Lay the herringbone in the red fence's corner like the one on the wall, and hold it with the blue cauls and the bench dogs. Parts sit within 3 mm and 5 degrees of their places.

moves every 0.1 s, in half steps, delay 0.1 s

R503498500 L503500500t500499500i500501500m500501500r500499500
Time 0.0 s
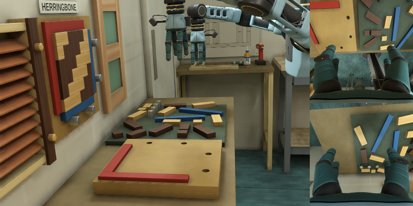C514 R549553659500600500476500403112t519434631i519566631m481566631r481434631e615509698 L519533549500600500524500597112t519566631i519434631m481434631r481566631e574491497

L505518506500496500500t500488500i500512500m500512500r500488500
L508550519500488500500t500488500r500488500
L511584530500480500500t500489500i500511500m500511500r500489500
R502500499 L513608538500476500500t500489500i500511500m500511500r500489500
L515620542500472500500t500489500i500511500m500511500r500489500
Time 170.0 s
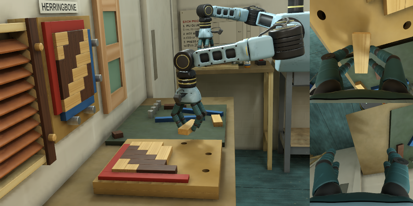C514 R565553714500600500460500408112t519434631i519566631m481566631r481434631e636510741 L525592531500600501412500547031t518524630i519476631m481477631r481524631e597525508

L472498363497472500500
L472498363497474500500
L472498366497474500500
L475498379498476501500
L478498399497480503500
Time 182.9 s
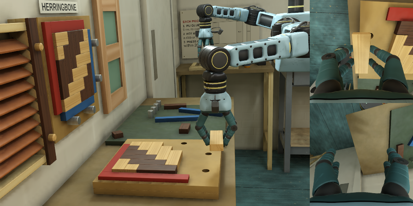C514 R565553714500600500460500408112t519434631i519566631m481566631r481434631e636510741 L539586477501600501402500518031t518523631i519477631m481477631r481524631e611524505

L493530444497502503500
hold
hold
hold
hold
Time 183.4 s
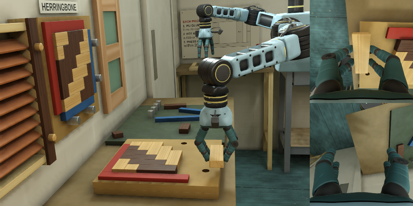C514 R565553714500600500460500408112t519434631i519566631m481566631r481434631e636510741 L538591468500600500402500519031t518523631i519477631m481477631r481524631e603525506

L503498500
hold
B501500500
B503500500
B505499500
B506499499
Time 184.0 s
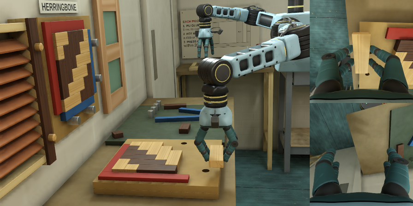C514 R565553714500600500460500408112t519434631i519566631m481566631r481434631e635510741 L537591468499600500402499519031t518523631i519477631m481477631r481524631e603525506

B507499499
B509499499
B510499500
B510499500
B510498500
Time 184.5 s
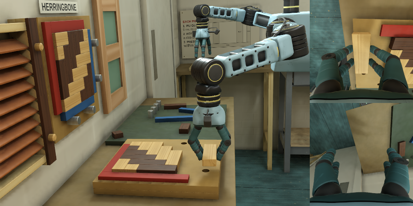C514 R561553717500600500460500408112t519434631i519566631m481566631r481434631e632510743 L533591470500600500402500519031t518523631i519477631m481477631r481524631e599525508

B510498499
B511498499
B510499499
B510499499
B509499499
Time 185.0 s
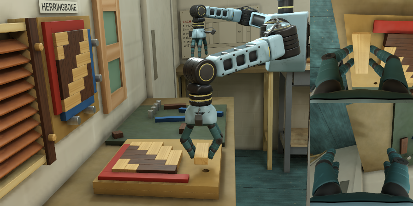C514 R557553720500600500460500408112t519434631i519566631m481566631r481434631e628510746 L528591474500600500402500519031t518523631i519477631m481477631r481524631e595525511

B508499500
B507499500
B505499500
B504499500
hold
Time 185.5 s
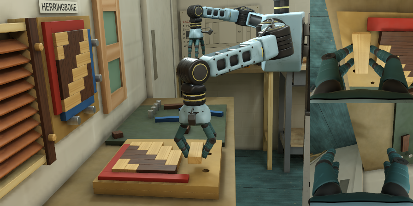C514 R554553722500600500460500408112t519434631i519566631m481566631r481434631e625510749 L525591476500600500402500519031t518523631i519477631m481477631r481524631e591525514

hold
hold
hold
hold
hold
hold
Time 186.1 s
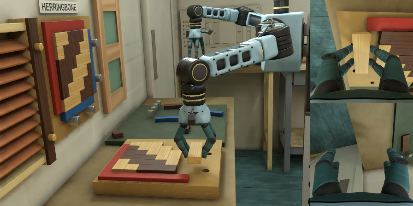C514 R553553722500600500460500408112t519434631i519566631m481566631r481434631e624510749 L524591476500600500402500519031t518523631i519477631m481477631r481524631e591525514

hold
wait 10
L495518507500502500500
L486538511
L486554511500504500500
L492552506500502500500
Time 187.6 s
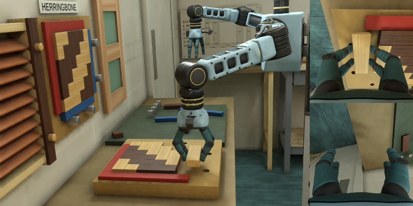C514 R553553722500600500460500408112t519434631i519566631m481566631r481434631e624510749 L523595477500600500402500520031t518523631i519477631m481477631r481524631e589526514

L500536503
L503516500
hold
hold
hold
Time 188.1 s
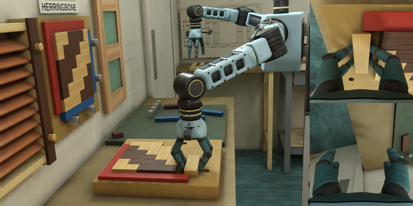C514 R553553722500600500460500408112t519434631i519566631m481566631r481434631e624510749 L522602477500600500402500521031t518523631i519477631m481477631r481524631e586526515

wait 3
L503496503
L504496505
hold
L504496502
hold
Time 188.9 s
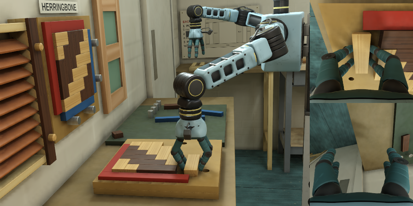C514 R553553722500600500460500408112t519434631i519566631m481566631r481434631e624510749 L522601478500600500402500521031t518523631i519477631m481477631r481524631e586526515

hold
Lm500512497r500487496
Lt500496499i500507498m500506498r500493498
Lt500501500i500501500m500501500r500501500
Lt500502500i500498500m500498500r500502500
Lt500504500i500496500m500496500r500504500
L504496502502500509500i500496500
L504492502504500525500m500497500
L506486501507500538500t500501500m500498500
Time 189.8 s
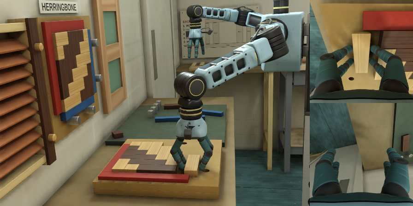C514 R553553722500600500460500408112t519434631i519566631m481566631r481434631e624510749 L522601477498600501402498521039t518528631i519472631m481473631r481528631e587526515

L507482499509500547500t500501500i500499500r500501500
L497484497509500539500e561514492
L479490493506500526500m500499500
L465496495
L463498499
